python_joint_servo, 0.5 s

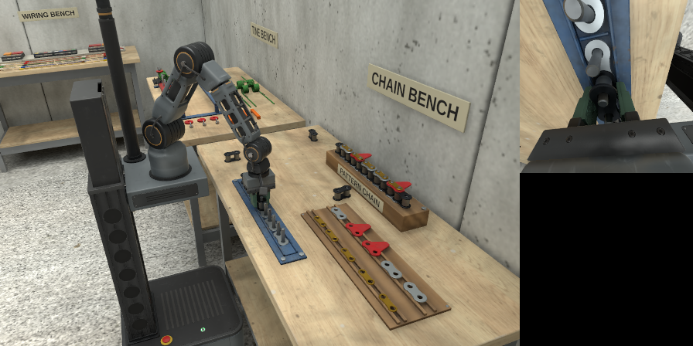R joints 48 27 120 0 33 -138, 316 -290 34, 0 0 -100, -100 0 0, 32. Torso joints 539. Base. Camera -35 -1404 770, 27 84 -47, 95 -32 -4
arm.servo_j([0.845, 0.471, 2.101, -0.006, 0.567, -2.411])
arm.gripper.move(0.032)
torso.move(0.539)
base.move(0.000, 0.000, 0.000)

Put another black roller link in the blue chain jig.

arm.servo_j([0.846, 0.468, 2.100, -0.006, 0.571, -2.411])
arm.gripper.move(0.048)
